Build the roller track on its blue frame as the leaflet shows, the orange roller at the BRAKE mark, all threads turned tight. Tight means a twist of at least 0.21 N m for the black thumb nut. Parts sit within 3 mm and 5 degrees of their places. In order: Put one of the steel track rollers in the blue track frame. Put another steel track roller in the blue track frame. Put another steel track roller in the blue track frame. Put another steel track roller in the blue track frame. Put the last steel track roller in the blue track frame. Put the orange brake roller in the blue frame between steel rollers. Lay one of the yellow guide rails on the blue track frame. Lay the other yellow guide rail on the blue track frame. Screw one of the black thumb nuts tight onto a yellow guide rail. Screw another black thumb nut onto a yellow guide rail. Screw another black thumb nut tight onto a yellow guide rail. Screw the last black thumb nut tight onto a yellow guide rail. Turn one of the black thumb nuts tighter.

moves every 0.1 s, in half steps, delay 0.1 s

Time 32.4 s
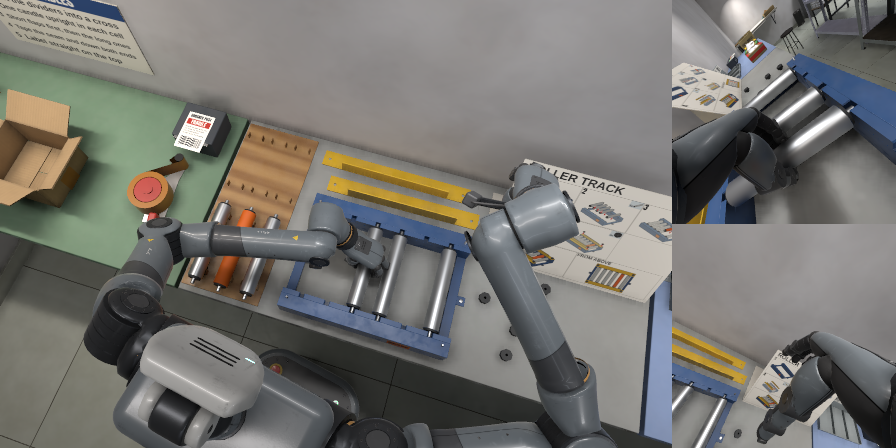C569 R573690332500600500547500588095t517487622i529606624m506607625r482607621e585694239 L516793334500600500405500530032t517477623i526428624m506429625r486457556e406745336

Lt500501500i500498500m500497500
L502504499499500503500t500502500i500498500m500497500
Lt500506500i500496500m500494500r500501502
Lm500493500r500501505
Lt500503500i500499500m500492500r500502506
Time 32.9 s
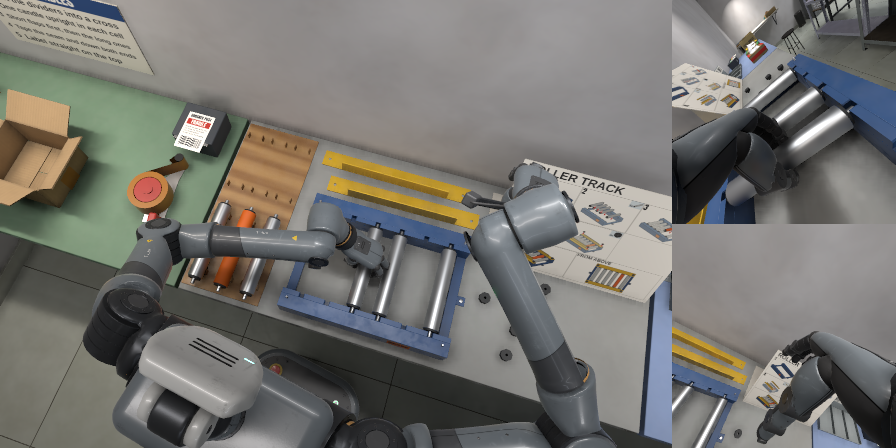C569 R573690332501600500547499589095t517487622i529606623m506607625r482607621e585694239 L516793334500600499405501530037t517480624i526425625m506428625r486458557e405745335

Lm500492500r500502506
Rr500499500 Lm500491500r500501505
Rr502480501 Lm500491500r500500504
Rr504448488 Lm500491500
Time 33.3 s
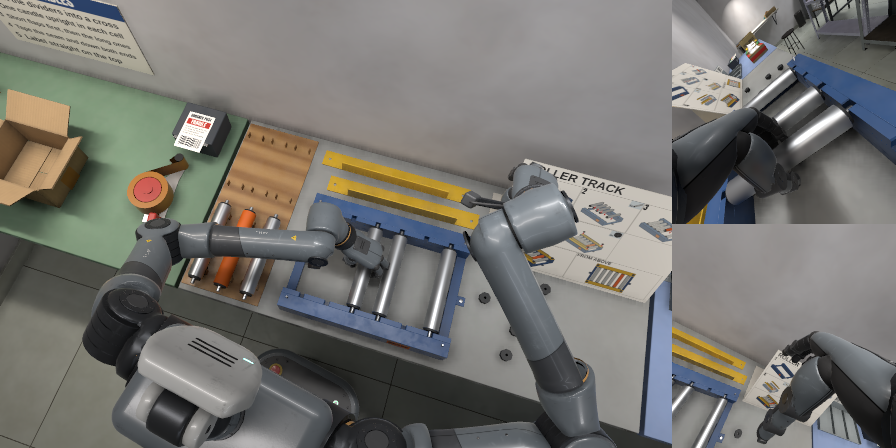C569 R573689332501600500547499589095t517487622i529606624m506607625r482607621e585694239 L516793335500600499405501530042t517483623i526424625m506426624r487460564e405745335

Rr505437458 Lm500490500
Rr503457448
Rr501485460 Lm500490501
Lm500489501
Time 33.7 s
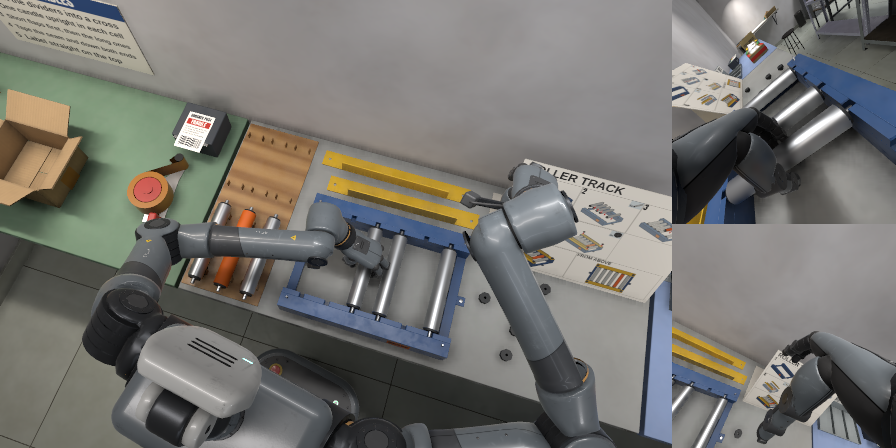C569 R573689332501600500547499588095t517487622i529606623m506607625r487541585e585694239 L516793335501600499405501530043t517483623i526424625m506425624r487460566e405745335

Rr500500495
R503502501t500502501i500498501m500497500r500500498 L505502497m500489501
R494510501500496500500t500508502i499492501m500492500 L505492497
R479522502500490500500t500511502i499489501m500488500 L505478497m500488501
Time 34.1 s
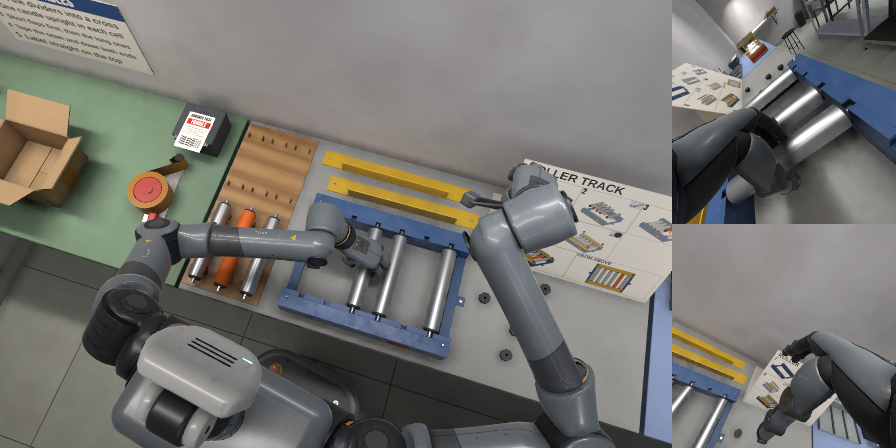C569 R573689332501600500547499588095t517487622i529606624m506606625r487540568e585694239 L516793335501600500405501530043t517483623i526424625m506424624r487460566e405745335

R455538504500480500500t500510501i499488500m500488500 L505452497m500489501
R434550506501472502500t500512500i499489500m500488500 L497430499m500491501
R420560506501468502500t500510500i499488500m500488500 L475416508m500503500
R414562507500466500500t500510500i499488500m500488500 L453414517500502500500m500509500
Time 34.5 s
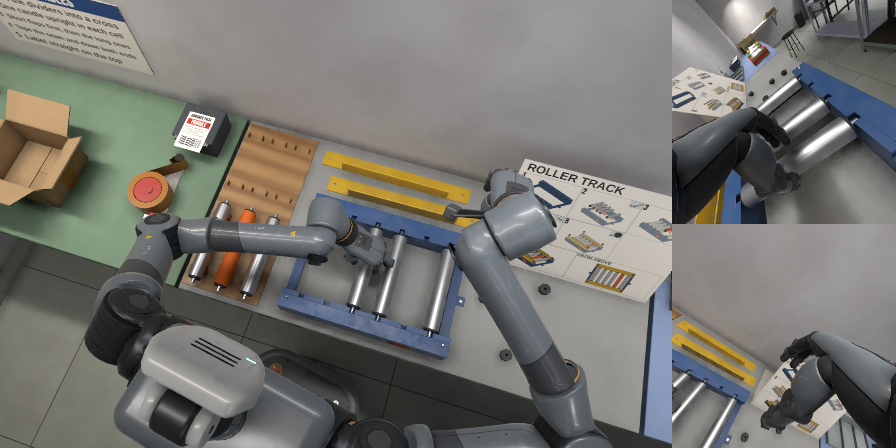C569 R564697333500600500534499594074t517501624i528591625m506592625r487540567e585698239 L516784334500600499405500530048t517483623i526424625m506413625r487460566e405742338

R410564511500464500500t500511500i500495500m500495500 L428428526500504500500m500509499
R410564511500464500500t500503500i500495500m500495500 L410448534500504500500
R413566509500466500500t500502500m500497500 L403466534498506501500m500503500
R414564507500466500500t500502500 L403478534499506503500
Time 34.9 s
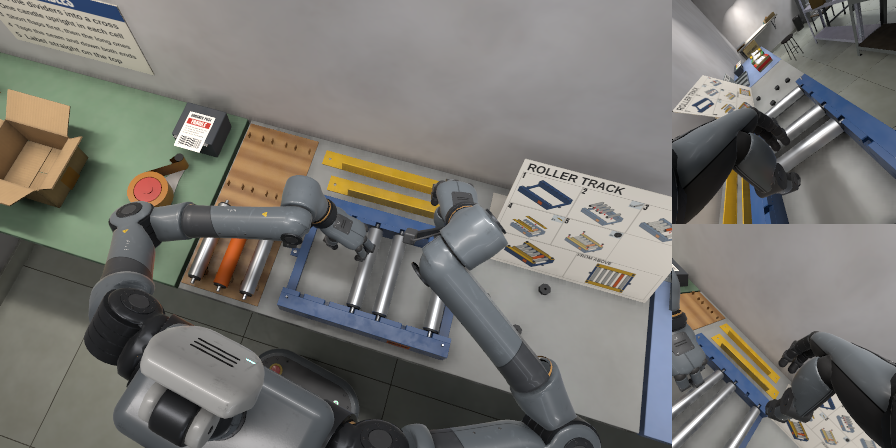C569 R546711336501600500509500600052t517512624i527581625m506582625r487540567e584705241 L502768340500600500405500532044t517483623i526424625m506422624r487460566e392735340

R416564506499466503500m500498500 L403484534499506503500
R417564507499466503500t500501500i500499500m500498500 L403486534
R415566508500466500500t500508499i500496499m500495499r500500498 L401486535500504500500
R414564507500464500500t500501500i500501500m500500499r500500499 L400486536500506500500
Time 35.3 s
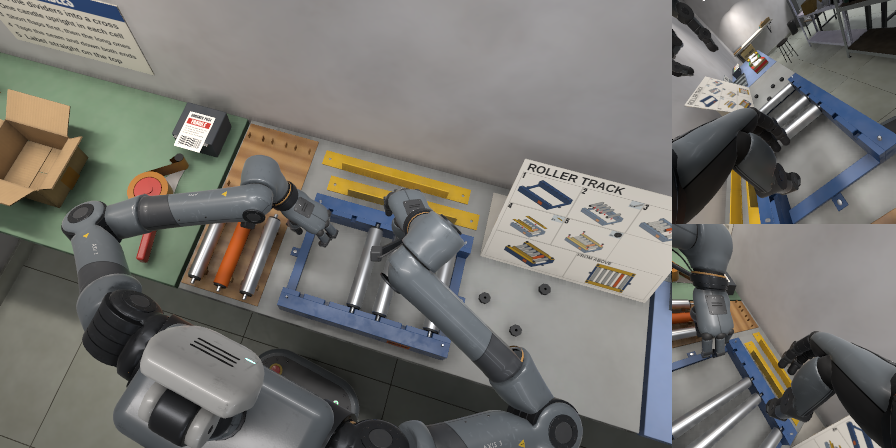C569 R527725337500600500483500599048t517514624i526578625m506579625r487540567e582713247 L482764347500600500406500535043t517483624i526424625m506424625r487460566e375726336

R414564507501464502500i500501500m500501500 L400486538499506503500
R415564508501466502500r500500501 L402484537499506503500e443440466
R415566508501466502500 L404484536
R415566508500466500500 L402484537500504500500
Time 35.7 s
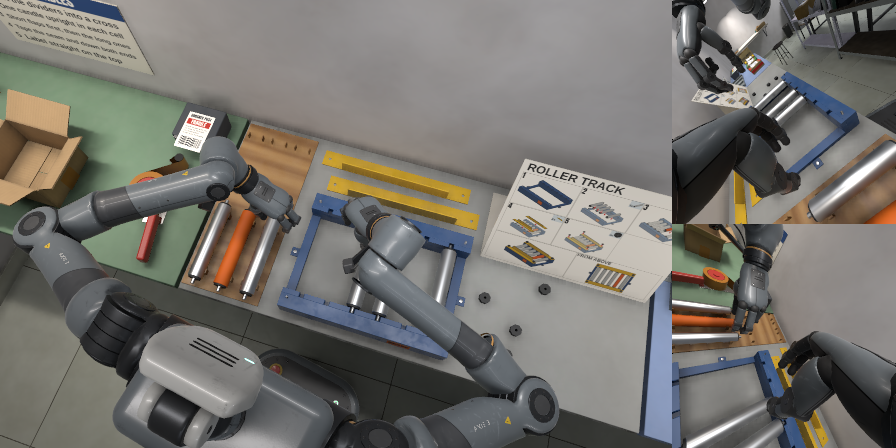C569 R509739339500600500458500591046t517515624i526578625m506578624r487540566e577721255 L461761355500600500408500539043t517483624i526424625m506424625r487460566e360715328

R414564507502466499500 L400486536498506501500
R415564508503466501500 L401486535498506501500
R415564508501466502500 L402484537499504503500
R415564508501466502500 L404484536501504502500
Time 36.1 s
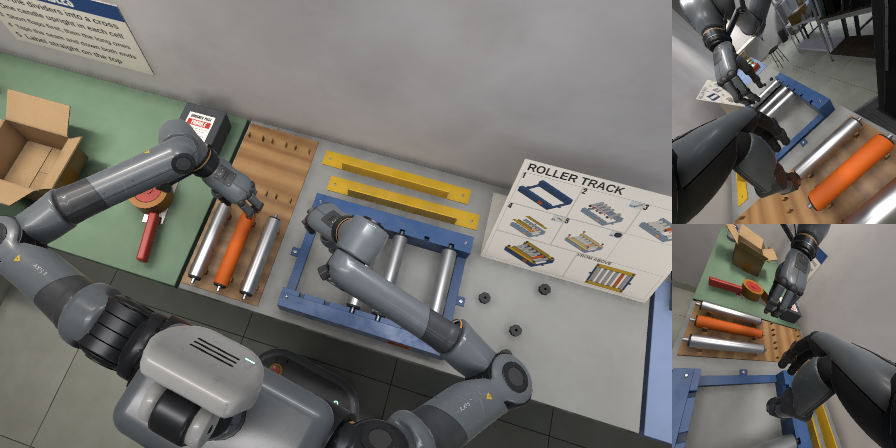C569 R491753341501600500436500577046t517515624i526578625m506578624r487540567e570728264 L440757362501600500409501542043t517483624i526424625m506424625r487460566e352705319

R415564508500466500500 L408486534500506500500
R415564508500466500500 L413488532
R415564508501466502500 L434492524499502503500e496494491
R417566507501466502500 L459494516499502503500e498494496
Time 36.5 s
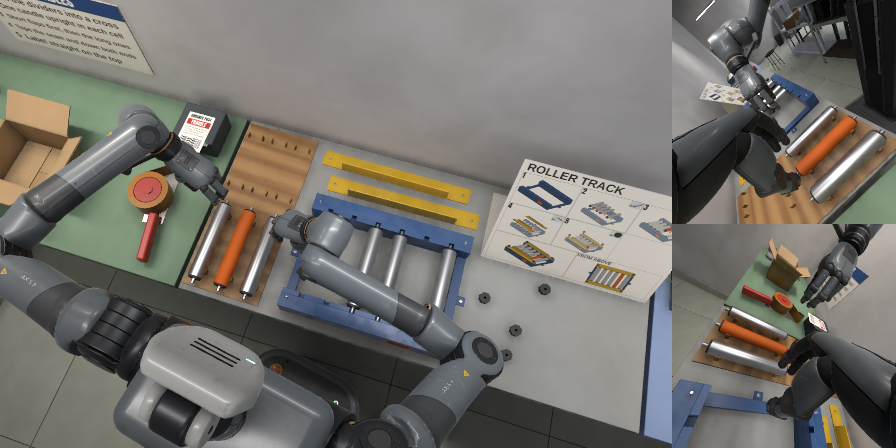C569 R472767343501600500419501558046t517515624i526578625m506578624r487540567e560733274 L421754370501600500411501545043t517483624i526424625m506424625r487460566e348704313

R421562508501466502500 L483496506e500496500
R428556507501470502500
R446540504500478500500 L500502500
R466524503502486499500
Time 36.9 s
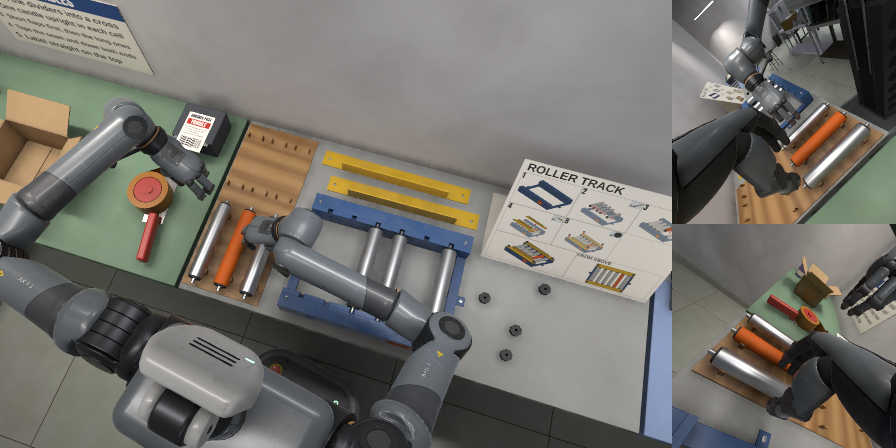C569 R455781345500600499407500537046t517515624i526578625m506578624r487540567e547735283 L415753372500600500411500546043t517483624i526424625m506424625r487460566e348703312

R486512503
R496504500501498502500
R502500499
hold
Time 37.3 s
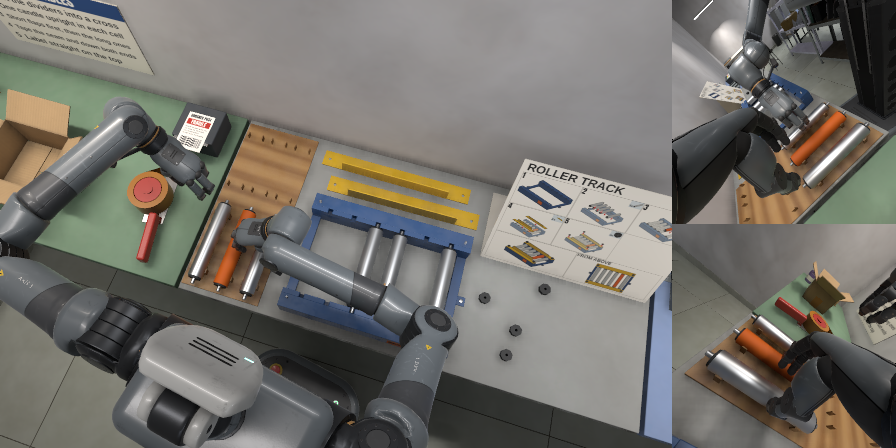C569 R450785346500600500405500530046t517515624i526578625m506578624r487540567e543736285 L415753372500600500411500546043t517483624i526424625m506424625r487460566e348703313

hold
hold
R502508499
R502520499
R502534499
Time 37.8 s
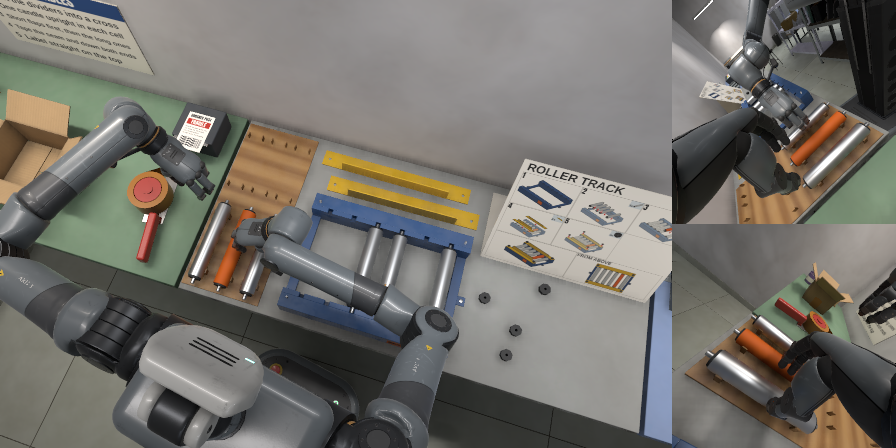C569 R450785346500600500405500530046t517515624i526578625m506578624r487540567e543736285 L415753372500600500411500546043t517483624i526424625m506424625r487460566e348703313

R503544501t500504500i500497500m500497500
R503544501t500509500i499492500m500492500
R502538499t500504499i500499500m500499500
R500528500t501514497i500494499m500494498r500500498
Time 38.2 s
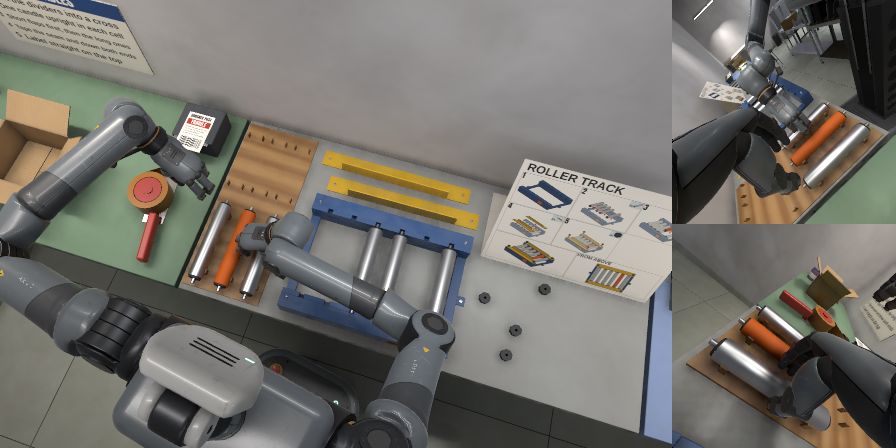C569 R451794346500600500405500530040t517518624i526575625m506575624r487540567e542739283 L415753372500600500411500546043t517483624i526424625m506424625r487460566e348703313

R500518500t500503500i500499500m500496500r500500499
Rt500498500i500499500m500500501r500500501
Rt501511498i500494499m500495499r500500499
R500502500t502525493i499489497m500490496r500500497
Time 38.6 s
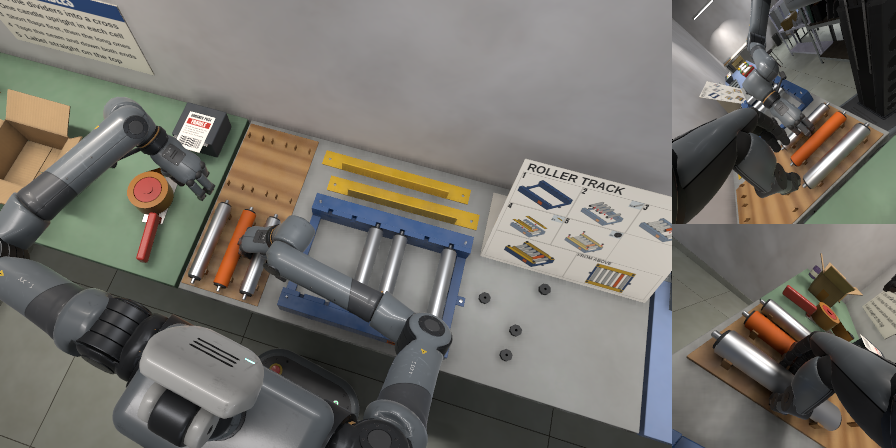C569 R451798346500600500405500530035t517521624i526573625m506573625r487540566e541740282 L415753372500600500411500546043t517483624i526424625m506424625r487460566e348703313

Rt503532489i499485496m500486494r500500497
Rt503530490m500486495r500500497
Rt503531489i499484496m500485495r500500497
R500496500
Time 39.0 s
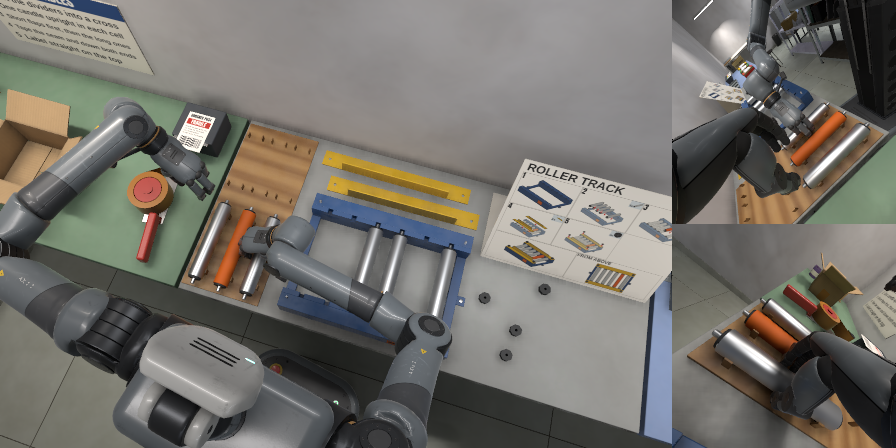C569 R451798346500600500405500530030t517525623i526572624m506572624r487540563e541740282 L415753372500600500411500546043t517483624i526424625m506424625r487460566e348703313

R500484500r500500497
R502468499
R508442498m500484495r500501497
R523422497
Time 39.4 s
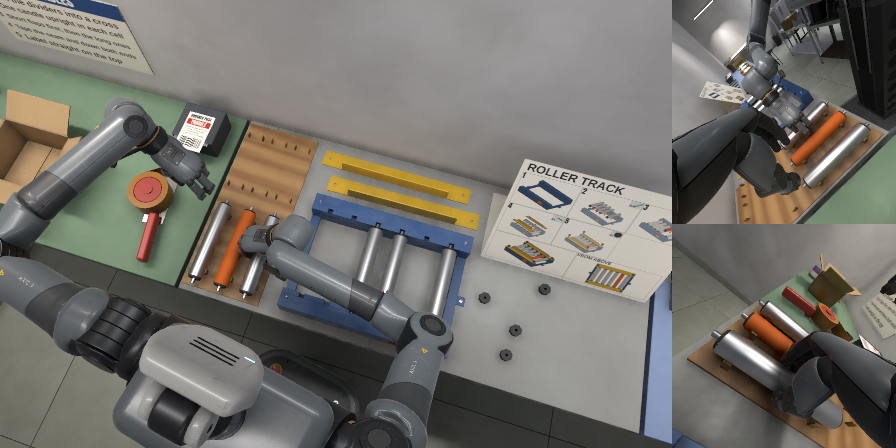C569 R451795346500600500405500530030t516525623i526572624m506572624r487540560e542739283 L415754372500600500411500546043t517483624i526424625m506424625r487460566e348703313

R554418496t504530490r500501498
R581430492
R602456490t504529491i499485497m500485495r500501499
R611480490
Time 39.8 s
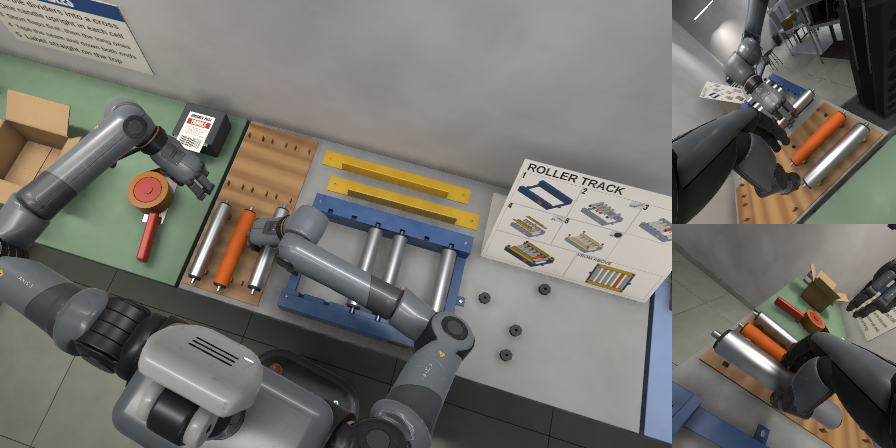C569 R461780345500600501405500530030t516525623i526572624m506572624r487541557e552734281 L415754372500600500411500546043t517483624i526424625m506424625r487460566e348703312

R615496488t504527491m500486495r500501499
R615504488t504526492i499486497
R610516488t503525492i499487497m500487496
R602526490t503524493m500488496
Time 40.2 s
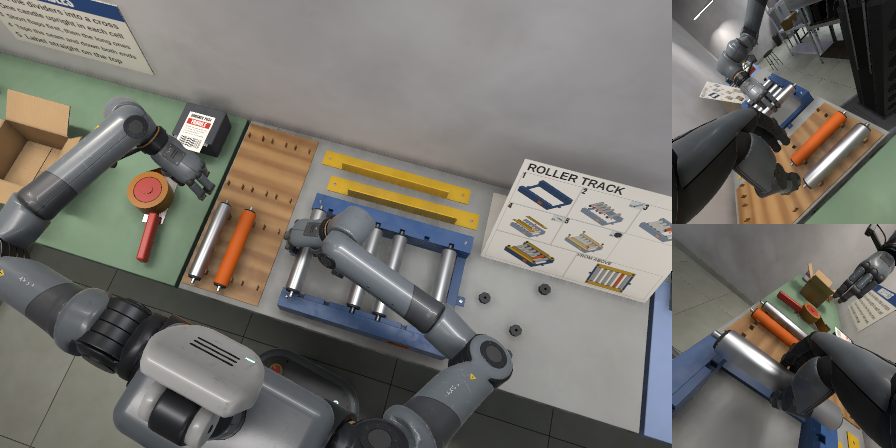C569 R485778342500600501405500530030t517524623i526572625m506572624r486543556e566730269 L415753372500600500411500546043t517483624i526424625m506424625r487460566e348703313

R577526493
R547518497t503523493
R521508497
L497500499
